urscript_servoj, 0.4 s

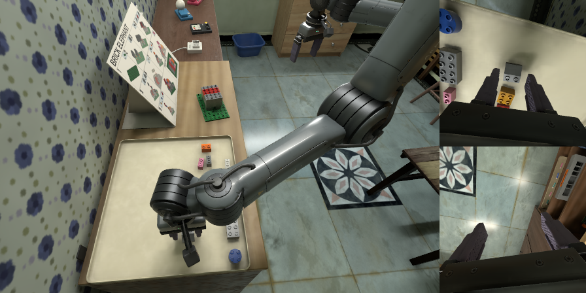R joints 15 -9 -31 78 7 -95 25, 463 7 127, 0 0 -100, 0 100 0, 94. L joints -4 12 92 72 -37 -83 -74, 44 690 49, 0 -1 -100, 32 95 0, 45. Torso joints 657. Base. Camera -139 708 609, 54 -29 -79, -45 -89 3
servoj([0.2631, -0.1513, -0.5457, 1.3566, 0.1200, -1.6597, 0.4446]) # right
rq_move(0) # right
servoj([-0.0764, 0.2149, 1.6092, 1.2539, -0.6439, -1.4535, -1.2970]) # left
rq_move(132) # left
set_torso([0.657])
set_base([0.000, 0.000, 0.0000])

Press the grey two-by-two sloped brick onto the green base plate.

servoj([-0.0879, 0.2182, 1.5892, 1.2284, -0.6304, -1.4253, -1.2922]) # left
set_base([0.000, 0.000, 0.0001])
